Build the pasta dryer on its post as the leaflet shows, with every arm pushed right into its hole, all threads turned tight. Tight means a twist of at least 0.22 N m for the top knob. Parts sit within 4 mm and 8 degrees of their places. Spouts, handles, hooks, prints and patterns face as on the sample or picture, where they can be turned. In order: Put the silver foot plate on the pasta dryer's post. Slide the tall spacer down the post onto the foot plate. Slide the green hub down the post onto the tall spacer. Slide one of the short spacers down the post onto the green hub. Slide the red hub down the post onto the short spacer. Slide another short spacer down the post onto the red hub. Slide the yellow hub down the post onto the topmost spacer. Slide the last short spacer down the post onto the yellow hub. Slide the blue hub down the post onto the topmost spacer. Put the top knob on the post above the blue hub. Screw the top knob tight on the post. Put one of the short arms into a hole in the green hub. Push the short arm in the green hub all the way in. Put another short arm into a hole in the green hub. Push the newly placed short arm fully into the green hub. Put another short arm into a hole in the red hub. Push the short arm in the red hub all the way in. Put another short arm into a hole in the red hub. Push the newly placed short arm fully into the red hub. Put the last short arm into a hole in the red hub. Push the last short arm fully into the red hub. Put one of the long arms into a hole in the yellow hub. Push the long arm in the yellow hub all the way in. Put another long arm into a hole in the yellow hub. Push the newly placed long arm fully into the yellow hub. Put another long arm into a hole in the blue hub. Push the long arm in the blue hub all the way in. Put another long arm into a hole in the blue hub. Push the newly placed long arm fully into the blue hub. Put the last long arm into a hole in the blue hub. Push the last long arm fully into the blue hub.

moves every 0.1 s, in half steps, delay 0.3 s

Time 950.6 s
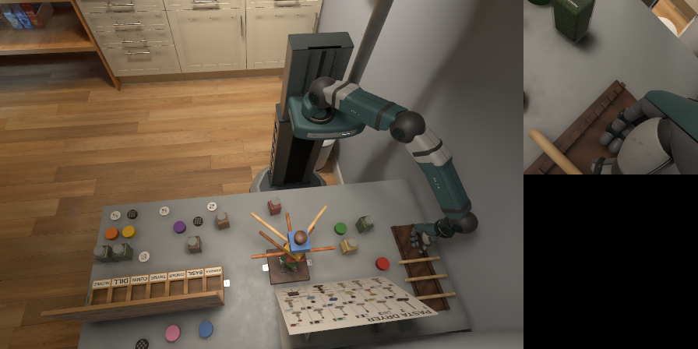C559 R660766326503586449483551584018t515530624i521563625m504564625e617664390

R499498498
hold
hold
hold
R506506489497504499500
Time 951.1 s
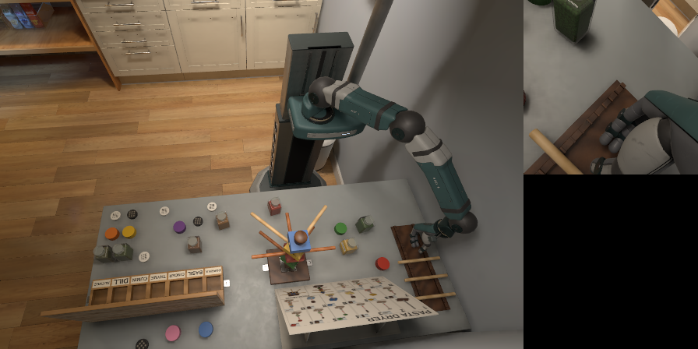C559 R660765326503586449483551584018t515530624i521563625m504564625e617664390

R514512475497506497500
R518518469497506497500
R517518472497506497500
R512518476
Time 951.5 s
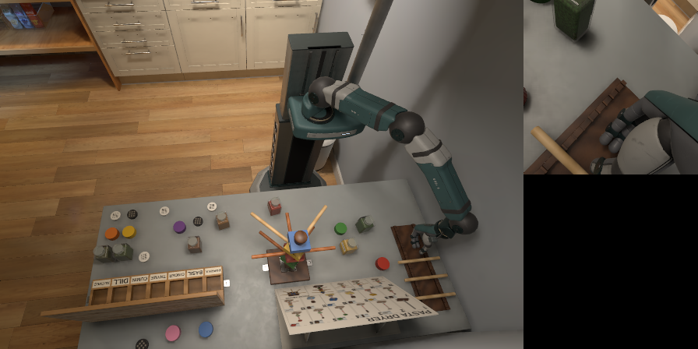C559 R661766324503585448485552584018t515530624i521563625m504564625e617665389

R508520482497502499500
R507522484
R506520487
R503512492
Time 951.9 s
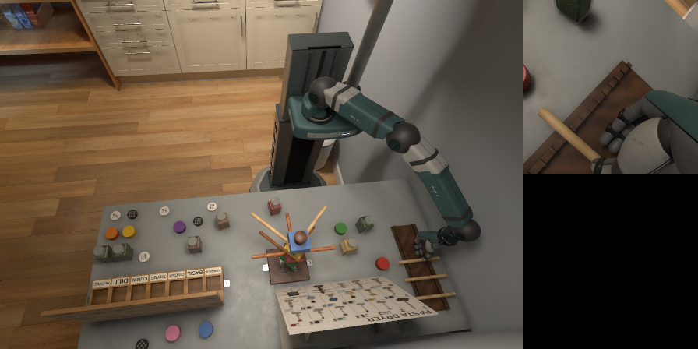C559 R663770318502584446488554583018t515530624i521563625m504564625e618675387

hold
R499506498500502500500
hold
Rm500502501
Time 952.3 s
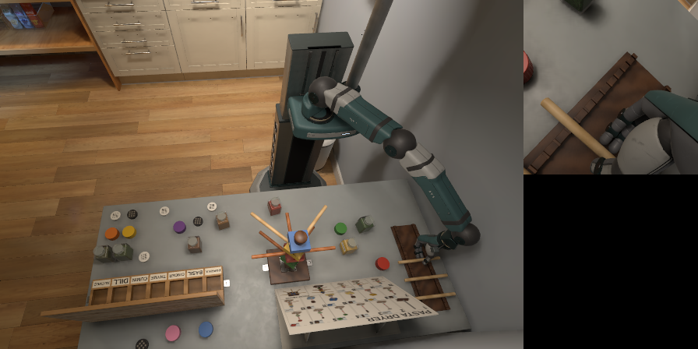C559 R664772316502584446488554583017t515530624i521563625m504562625e619682386

Rt500505500i500496500m500497501
hold
Rt500505500i500496500m500496500
R502502499t500504500i500496500m500498500
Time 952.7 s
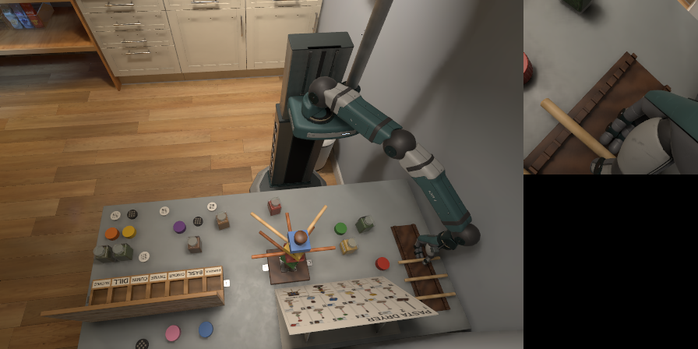C559 R664772316501584446489554583017t515530624i521563625m504562625e619682386

Rt500499500i500496500m500501500
Rt500503499i500499500m500499500
Rt501510497i500495498m500497499
Rt501517494i500491496m500495498
Rt502518493i499489495m500494497
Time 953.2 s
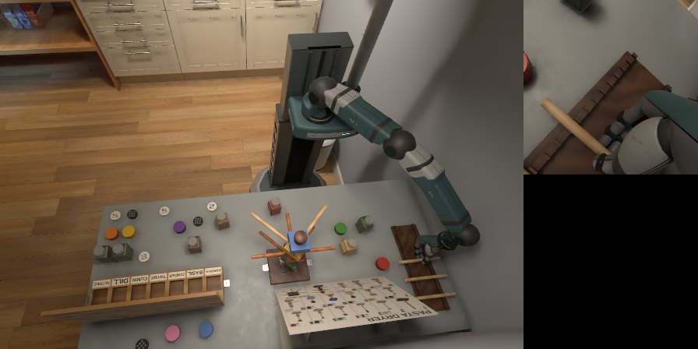C559 R664773316501584446489554583009t515534625i521558626m504558625e619683386

Rt501518494
hold
hold
R500480500
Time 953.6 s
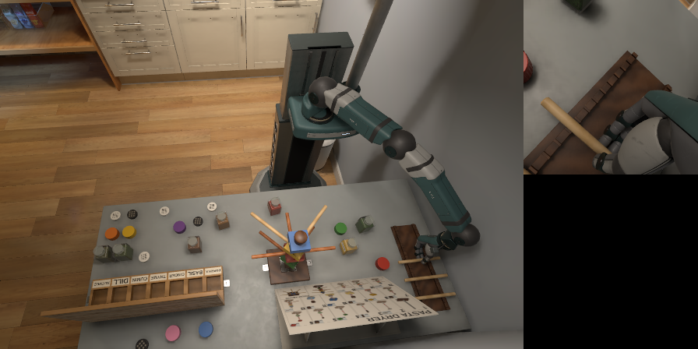C559 R664773316502584446489554583007t516536624i521558625m504557625e619683386

R496460500500502500500
R485450499500512500500
R472454500501524502500
R463460499501534504500
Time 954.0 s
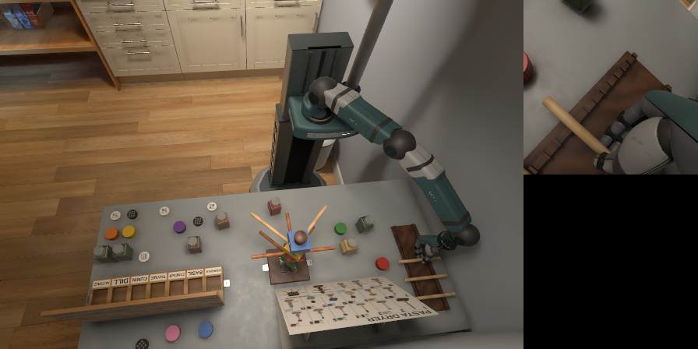C559 R664772316502584446489554583006t515536624i520558625m504557625e619682386

R459466499500538504500
R456470498500538504500
R456470498500538504500
R454470498500540504500
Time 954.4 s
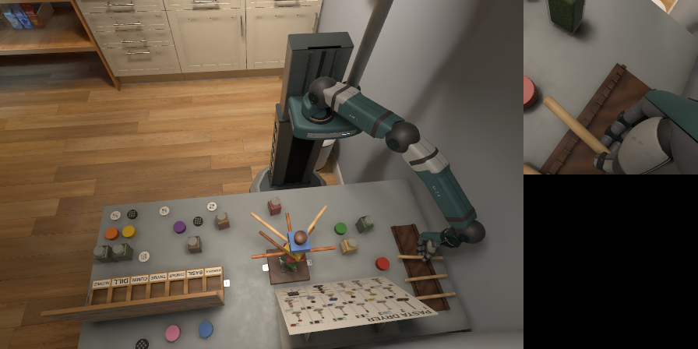C559 R659762316493584446500554584006t515536624i520558625m504557625e616672386

R454470498500540504500
R456470498502540506500
R457470495502540506500
R457472495500538504500
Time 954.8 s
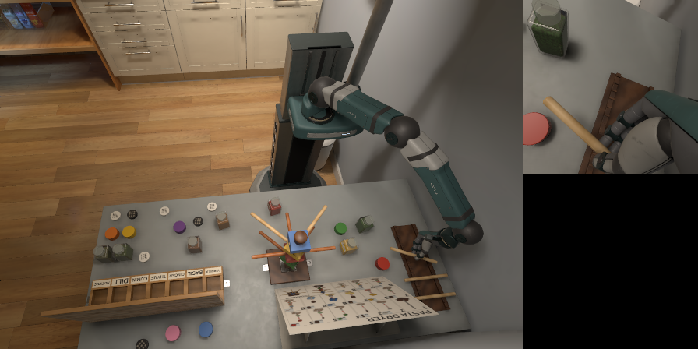C559 R650756316476583450522555581006t515536624i520558625m504557625e612665386

R456472498500538504500
R456472498500540504500
R457472495500540506500
R457472495500540506500
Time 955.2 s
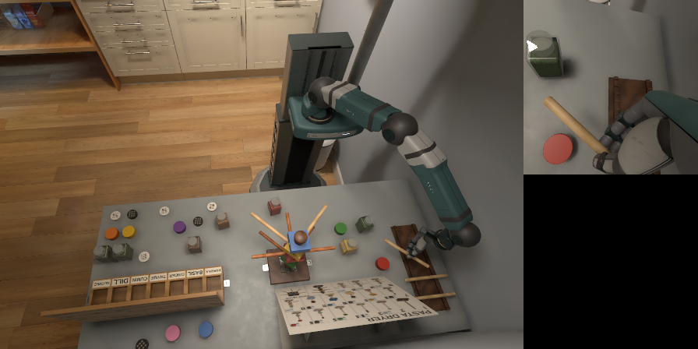C559 R640750315460582459541556572006t515536624i520558625m504557625e608660385

R458472497500538504500
R457472495500538504500
R457472495500538506500
R457472495500540506500
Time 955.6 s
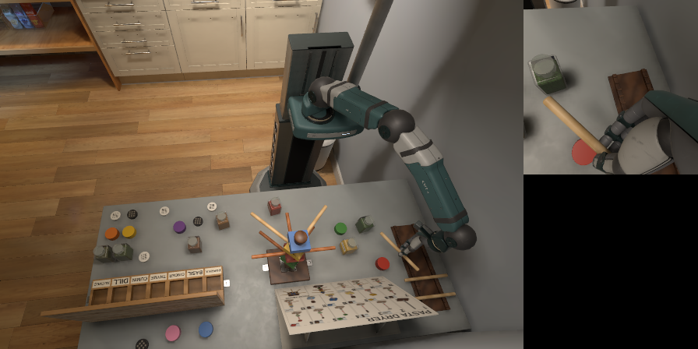C559 R632745315449581471556557560006t515536624i520558625m504557625e603657384

R457472495500540506500
R455472496500538506500
R457474495500538506500
R457474495500538506500
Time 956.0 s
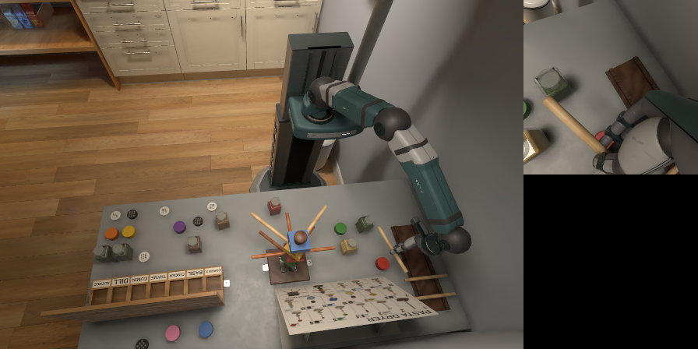C559 R622739315439578488569560540006t515536624i520558625m504557625e599654383

R457472495500540506500
R457472495498540507500
R457474495500538506500
R455474496500538506500
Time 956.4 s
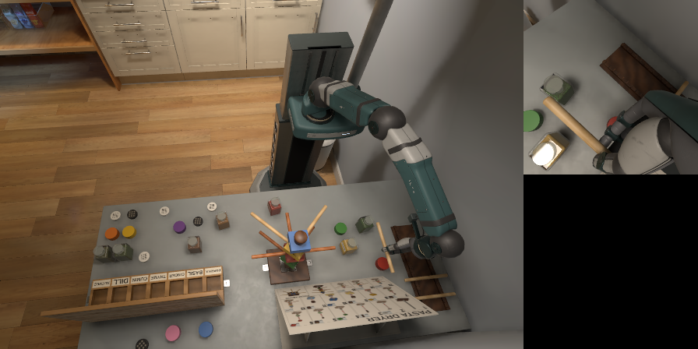C559 R613734314435576504575562522006t515536624i520558625m504557625e594651382

R457474495500538506500
R455474496500540506500
R457474495500538506500
R457474495500538506500
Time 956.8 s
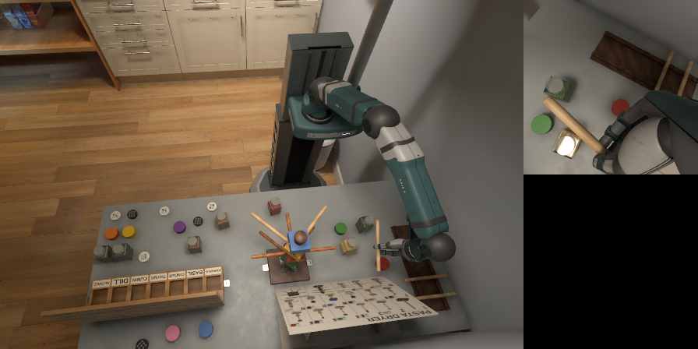C559 R603727314436573524575566499006t515536624i520558625m504557625e588650381

R457474495500538506500
R455474496500540506500
R456474498500538506500
R456474498501538508500
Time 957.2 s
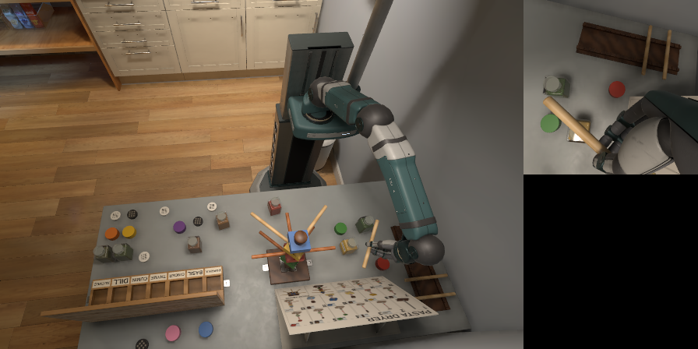C559 R596723314441571539570569481006t515536624i520558625m504557625e583648380

R455474496503538507500
R455474496501538508500
R456476498501538508500
R456474498501540508500
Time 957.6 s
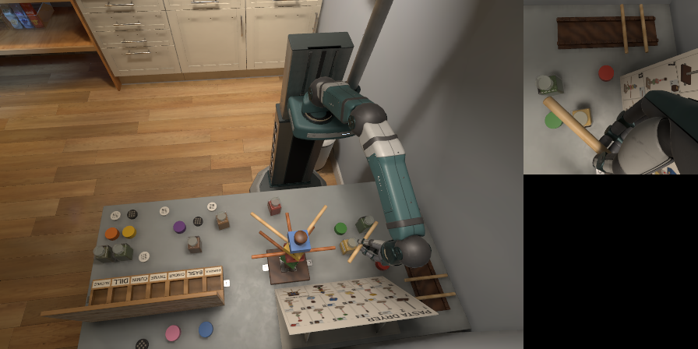C559 R586716314453568556557572461006t515536624i520558625m504557625e577647380

R456474498501538508500
R455474496503538507500
R458476497503536507500
R465480498502530506500
